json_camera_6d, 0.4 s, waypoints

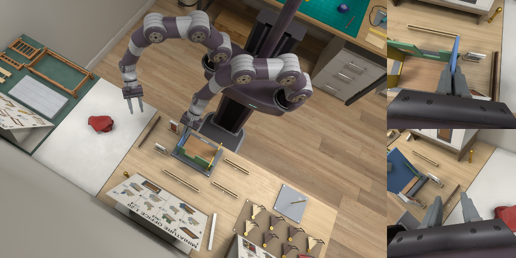R -288 -95 1213, 10 90 41, -96 19 -18, 40. L -45 33 1224, -35 75 56, -87 -48 11, 9. Base. Camera 1329, 9 -37 -92
{"right": {"position": [-0.288, -0.095, 1.213], "rotation": [0.243, 0.381, -0.892, -0.965, 0.192, -0.181], "gripper": 0.040}, "left": {"position": [-0.045, 0.033, 1.224], "rotation": [-0.356, 0.451, -0.819, -0.868, -0.483, 0.111], "gripper": 0.009}, "base": [0.000, 0.000, 0.000]}

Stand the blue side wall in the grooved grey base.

{"right": {"position": [-0.288, -0.095, 1.213], "rotation": [0.243, 0.381, -0.892, -0.965, 0.192, -0.181], "gripper": 0.040}, "left": {"position": [-0.048, 0.044, 1.252], "rotation": [-0.362, 0.445, -0.819, -0.862, -0.494, 0.112], "gripper": 0.000}, "base": [0.000, 0.000, 0.000]}
